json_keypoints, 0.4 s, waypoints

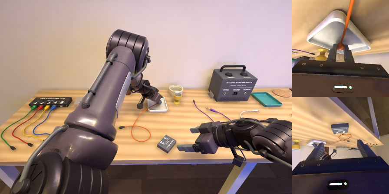R 457 282 945, -18 73 -66, -97 -24 0, 94. L 597 611 867, 63 11 -77, -17 98 0, 19. Camera 109 75 1386, 49 67 -56, 80 -60 0
{"right": {"points": [478.1, 194.6, 1023.7, 512.0, 295.9, 944.7, 401.3, 268.5, 944.4]}, "left": {"points": [520.7, 597.3, 959.0, 593.1, 629.7, 866.9, 599.9, 591.5, 866.9]}}

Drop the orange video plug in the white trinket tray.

{"right": {"points": [478.2, 194.6, 1023.8, 512.0, 295.9, 944.8, 401.4, 268.5, 944.5]}, "left": {"points": [520.7, 597.1, 954.0, 591.6, 638.8, 862.0, 601.6, 581.9, 862.1]}}
